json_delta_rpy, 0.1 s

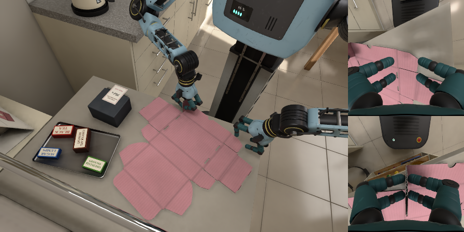R 250 -89 15, 0 15 -99, 0 99 15, 3, tips 19 -9 108, 19 10 108, -19 10 108, -19 -9 108. L 240 167 43, -1 -38 -93, 0 93 -38, 40, tips 19 28 112, 19 -28 112, -19 -28 112, -19 28 112. Base. Camera 696 184 666, -46 -35 -81, -66 75 5

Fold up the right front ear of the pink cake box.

{"right": {"position": {"x": 0.7, "y": -0.6, "z": 19.7}, "grip": 0.33, "thumb": {"thumb_x": 0.0, "thumb_y": -6.4, "thumb_z": 3.7}, "index": {"index_x": 0.0, "index_y": 4.1, "index_z": 3.7}, "middle": {"middle_x": 0.0, "middle_y": 4.1, "middle_z": 3.7}, "ring": {"ring_x": 0.0, "ring_y": -5.2, "ring_z": 3.7}}, "left": {"position": {"x": -0.5, "y": -0.7, "z": -3.4}}}
